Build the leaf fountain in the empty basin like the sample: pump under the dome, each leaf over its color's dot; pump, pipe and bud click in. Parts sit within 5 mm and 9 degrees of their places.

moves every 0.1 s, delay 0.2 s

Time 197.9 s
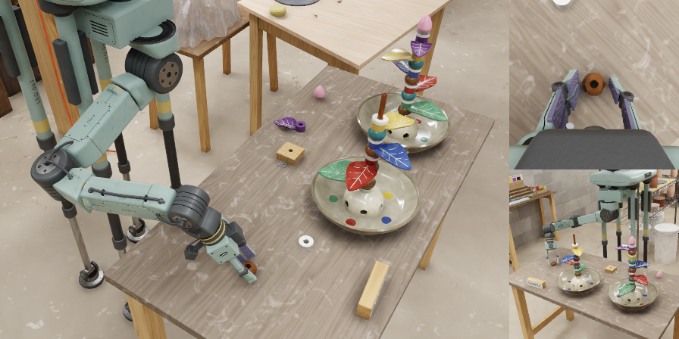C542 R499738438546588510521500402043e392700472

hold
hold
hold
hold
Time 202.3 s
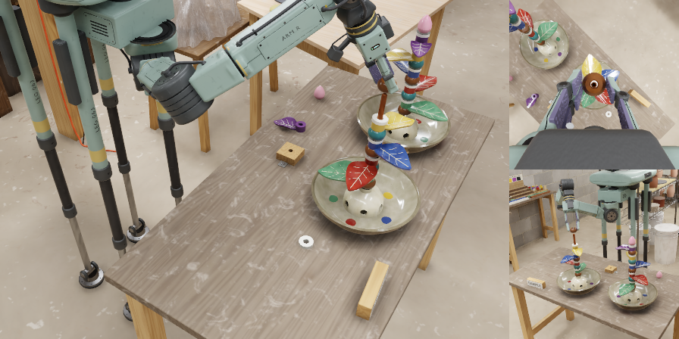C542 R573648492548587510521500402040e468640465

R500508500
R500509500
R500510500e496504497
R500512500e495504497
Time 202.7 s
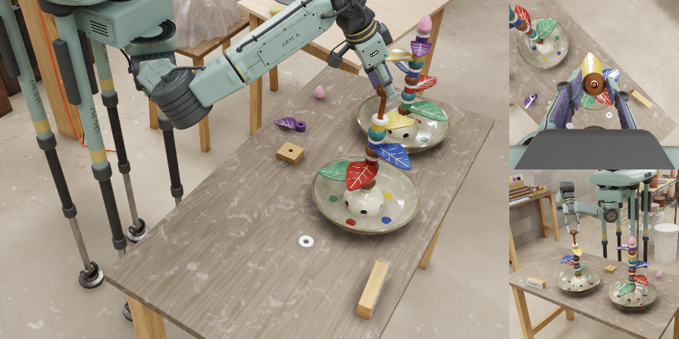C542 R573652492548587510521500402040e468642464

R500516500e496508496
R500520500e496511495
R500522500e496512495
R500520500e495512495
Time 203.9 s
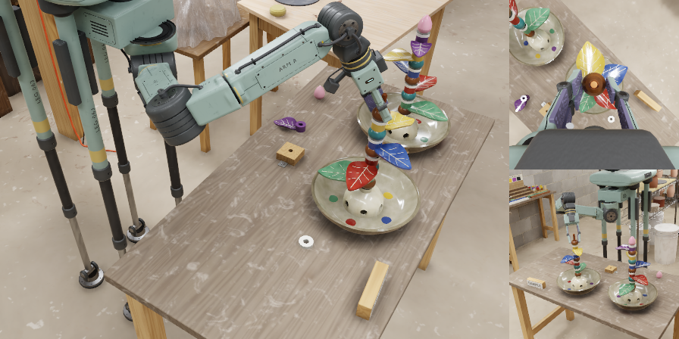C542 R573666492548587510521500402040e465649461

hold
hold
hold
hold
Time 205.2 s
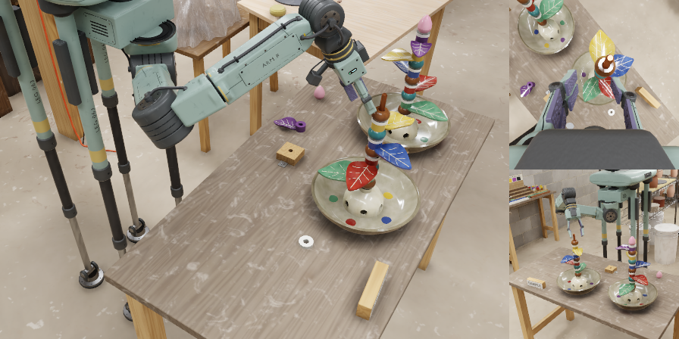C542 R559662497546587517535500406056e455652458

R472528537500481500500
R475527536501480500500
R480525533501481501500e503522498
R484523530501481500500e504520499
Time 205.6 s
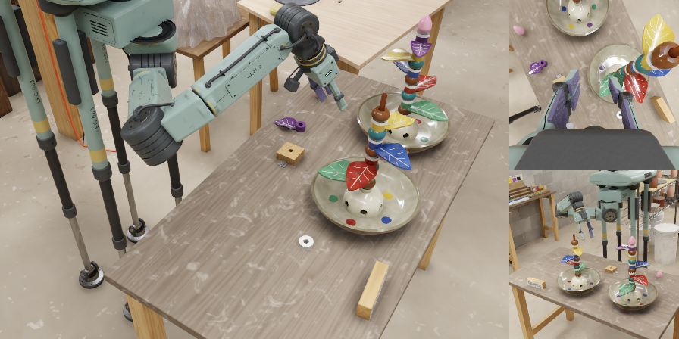C542 R546674513540587528559499420047e452663455

R487521526501481500500
R490519523501481500500
R493517522501481500500
R495517521501482500500
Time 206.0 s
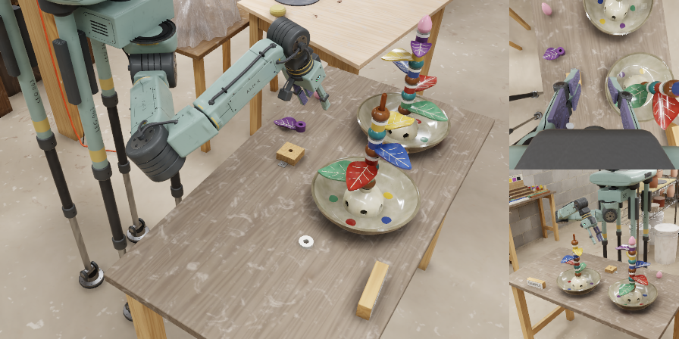C542 R540683525530587539580500440047e455671455

R497516519501482500500
R499516519501481500500e519512506
R500517520501481500500e519511506
R500517520500482500500e520511507
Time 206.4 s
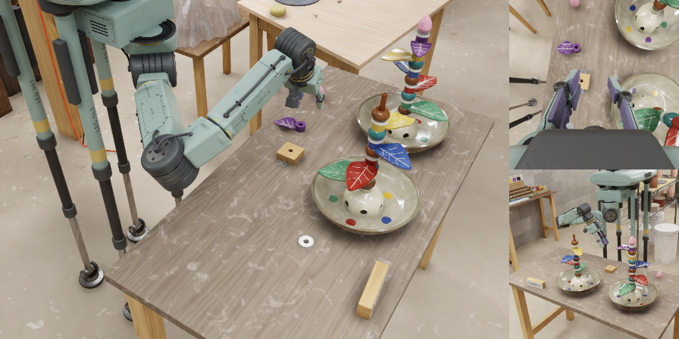C542 R538691534518586547594500465047e463679457

R500517520500483500500e522511509
R501519522500482500500e523511510
R501521523500482500500e522511510
R501521523500482500500e525510513
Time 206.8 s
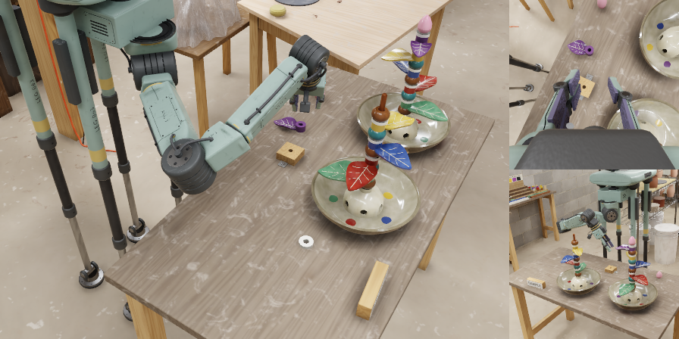C542 R538699543504586551600500492047e473684461

R500521524500482500500e525509514
R501522526500482500500
R501523526500482500500
R500524526500482500500
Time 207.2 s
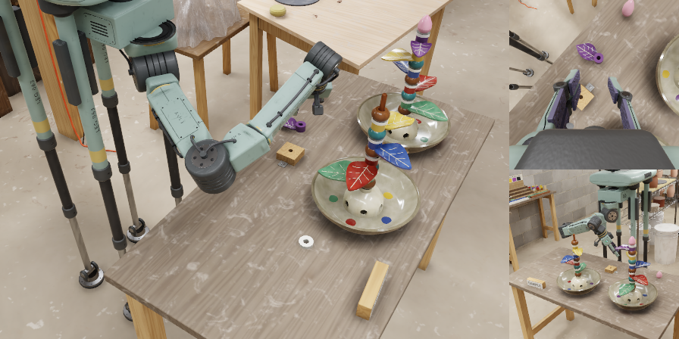C542 R538708554489586550598500521047e484688467

R500523526500482499500
R501523525499483499500
R501521523499485499500e521504519
R500518519500488499500e516501515
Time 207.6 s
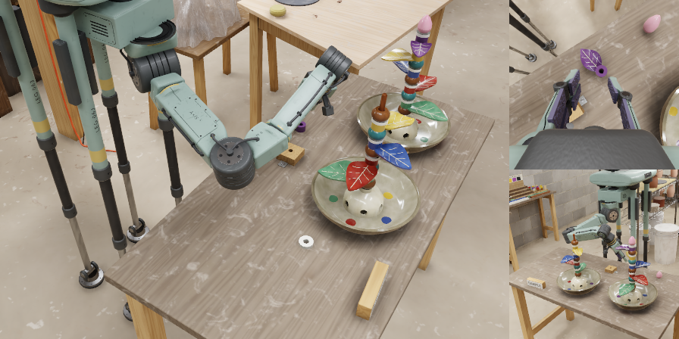C542 R538718566476586545588500547047e495692476

R500512513500492500500e511502511
R500507507500495500500
R500503503
R500501501
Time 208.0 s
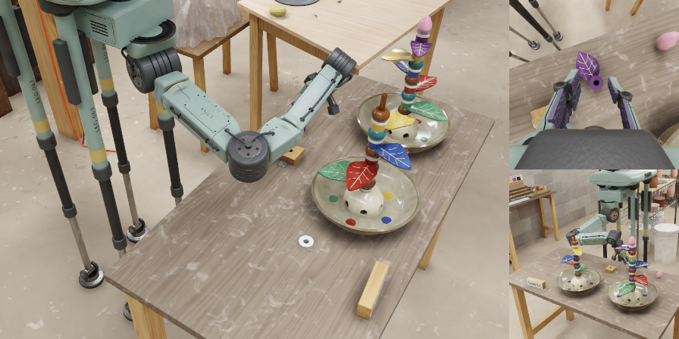C542 R539725573469586540579500561047e501693482

hold
hold
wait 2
R501507501
R501515502500499500500
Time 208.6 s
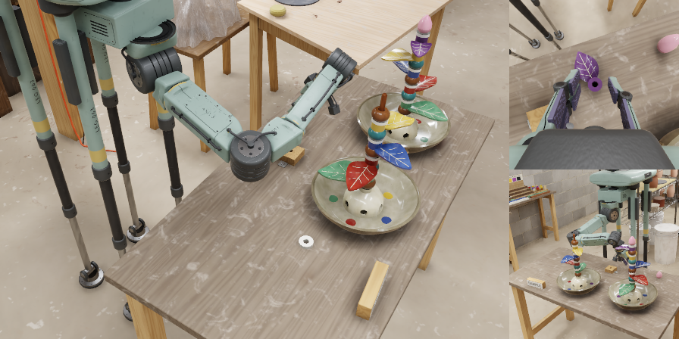C542 R539726573469586540579500562047e501694482

R501520502
R501521501
R500518500
R500512500
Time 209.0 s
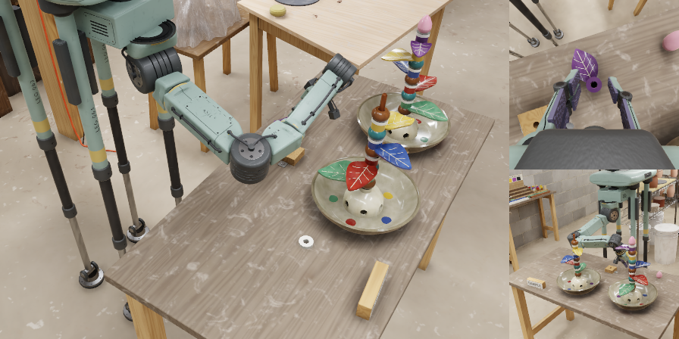C542 R539733574468586539578500562047e500698483

R500506500
hold
hold
R500499500500500500474
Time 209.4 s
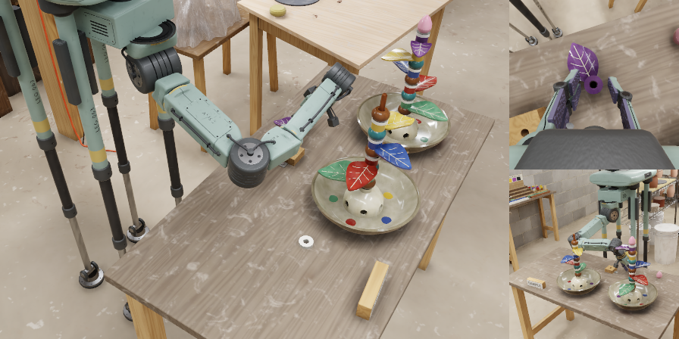C542 R539737574468586539578500562047e499700483

hold
R500500500
hold
hold
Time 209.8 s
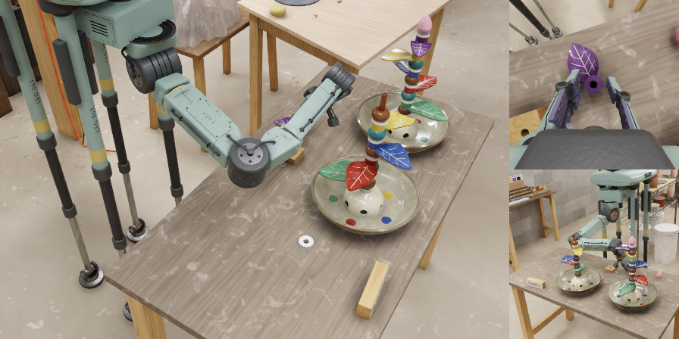C542 R539737574468586539578500562036e499700483

hold
hold
hold
hold
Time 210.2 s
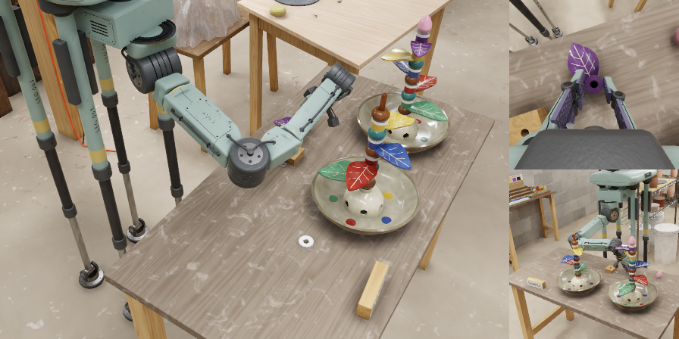C542 R539737574468586539578500562031e499700483

hold
R501491498501502500500e499493496
R502480494501504501500
R505470484502507501500
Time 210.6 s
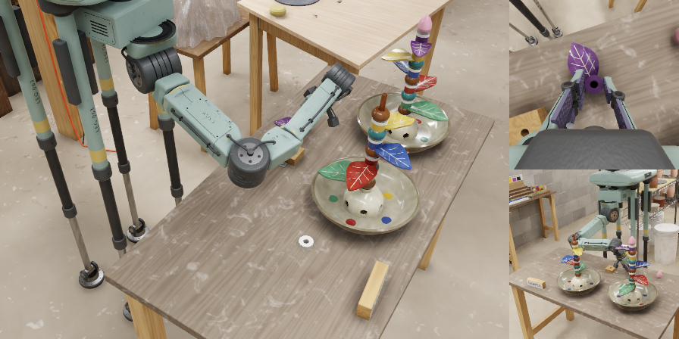C542 R539736574469586540579500562031e499699483

R508464475502510501500
R509462469502511502500e486483482
R510462466502511501500
R512462464501512501500
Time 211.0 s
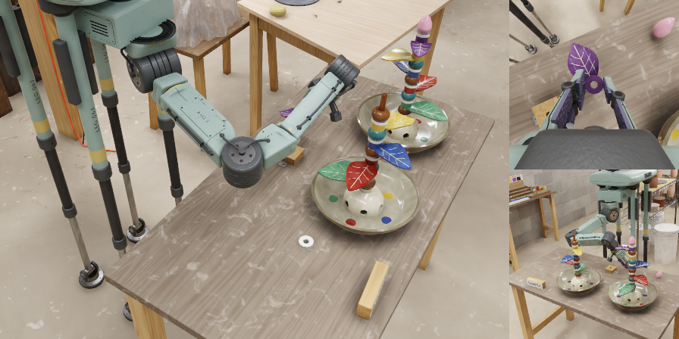C542 R542721564473585546587500550031e495693476

R512463465500512501500
R513463466500513500500e487480487
R513462465500514500500e486478487
R512463467500515500500e486477488
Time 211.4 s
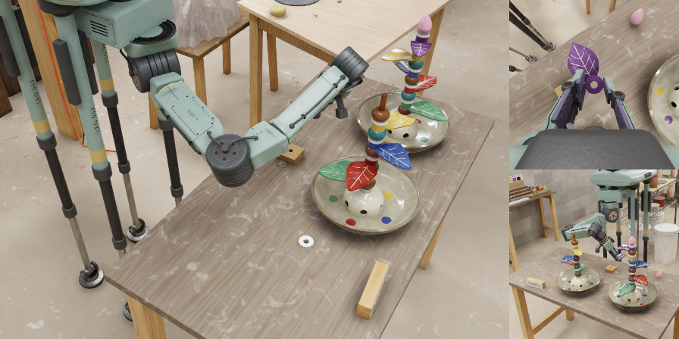C542 R548704548483584551595500532031e488685470

R514461466500516500500e488475490
R514460468500516500500
R514461469499516500500
R515460469499515500500
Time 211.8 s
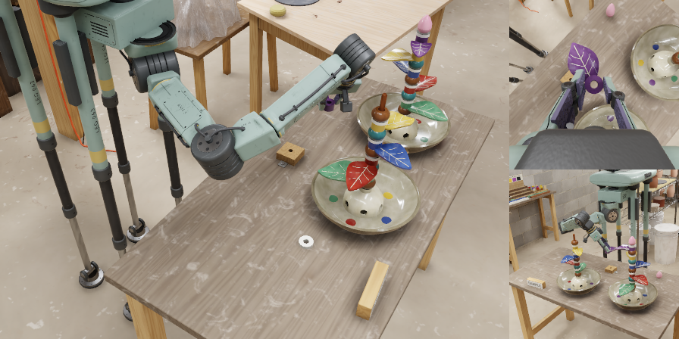C542 R553687533495584554600500509031e483675465

R516461470500514500500e496473499
R517460469500513500500e498471501
R516460470501511500500e502472504
R516461470501509499500e503473506
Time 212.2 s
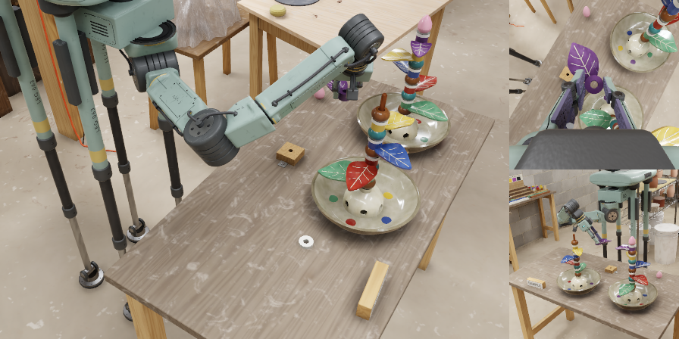C542 R560669519507584554599500487031e481663465

R517461469500508499500e506472509
R518463469500507500500e509472513
R518466467499506500500
R516473467497506500500
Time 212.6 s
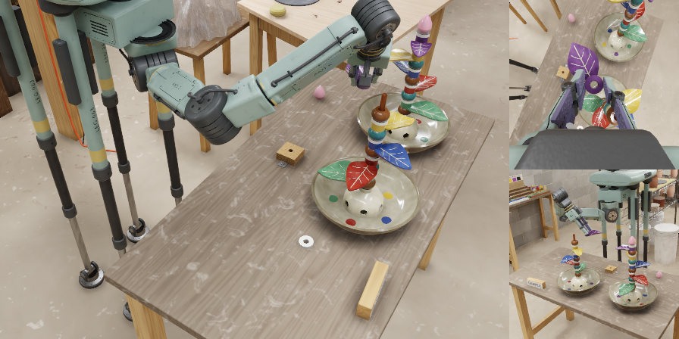C542 R568651506513583554597501475031e484650469

R513483472496506500500
R509491478496506501500
R506497485496504501500
R503499492
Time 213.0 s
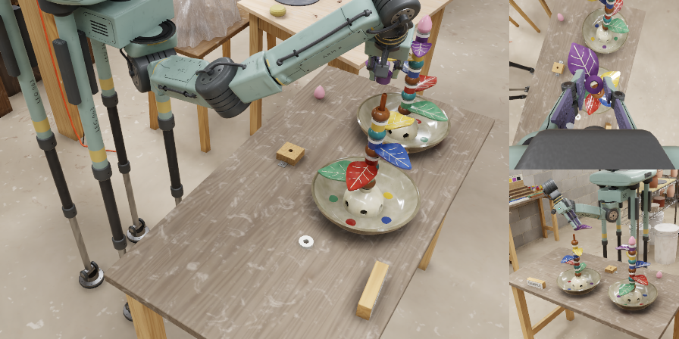C542 R573643493517586549594501467031e489641476

hold
R500501500
hold
hold
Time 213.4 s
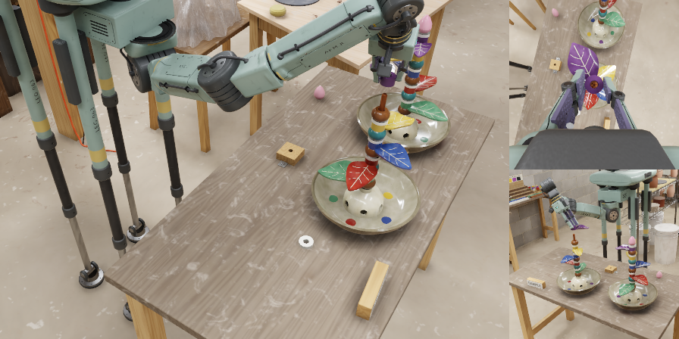C542 R574642491517587547594500465031e490640477

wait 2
R500506500
R499511499
R499512499
R500510499
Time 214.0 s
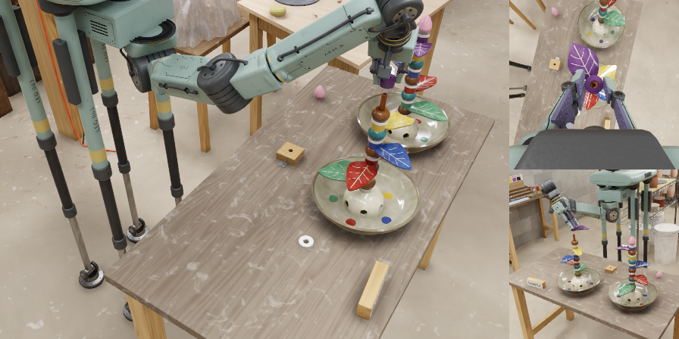C542 R574645491517587547594500465031e489642475

R500508499e495503496
R500508500
R500508500
R500509500
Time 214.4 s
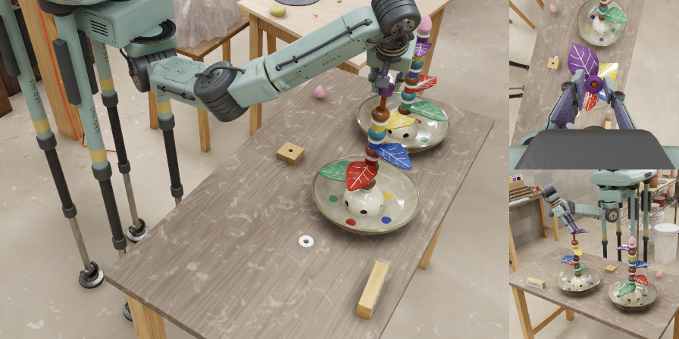C542 R574649491517587547594500465031e487644473

R500510500
R500511500
R500514500
R500515500
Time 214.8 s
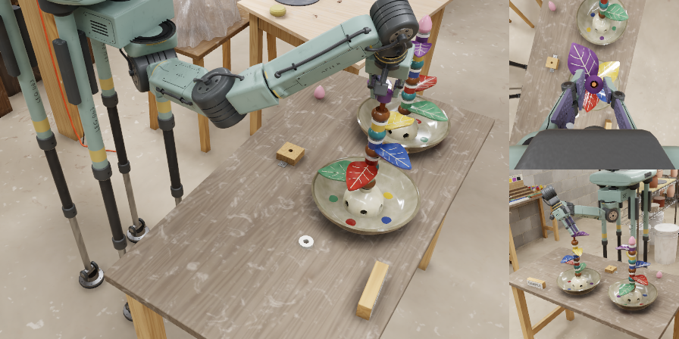C542 R574654491517587547594500465031e486647471

R500512499
R500507499
R500503500
hold
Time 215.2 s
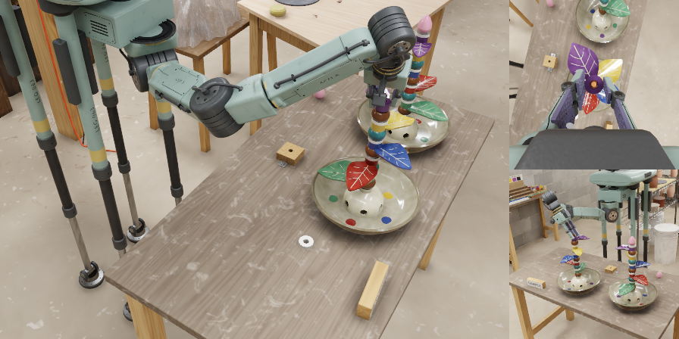C542 R574659491517587547594500465031e485651469

hold
R500500500500500500515
hold
hold
hold
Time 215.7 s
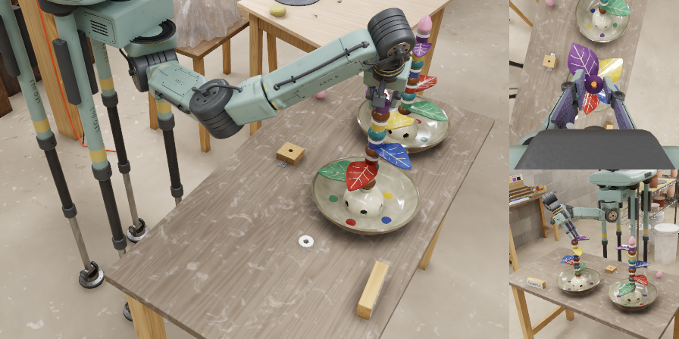C542 R574659491517587547594500465033e485651469

hold
hold
R499499499
R497493493
R494488486500501500500
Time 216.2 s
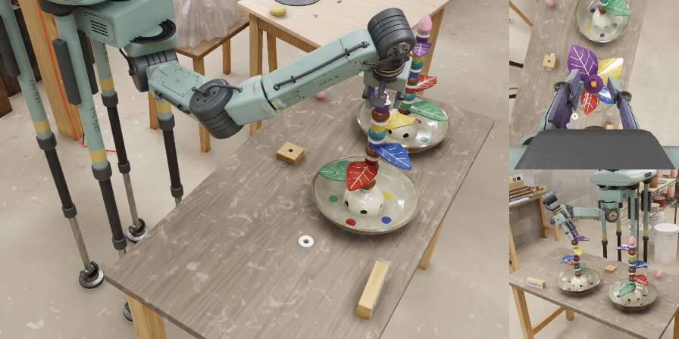C542 R574659491517587547594500465046e485651469

R486496479496503502500e484489495
R478510473493505503500e470488488
R473526474493506503500e463501481
R472539478494505503506e463516479
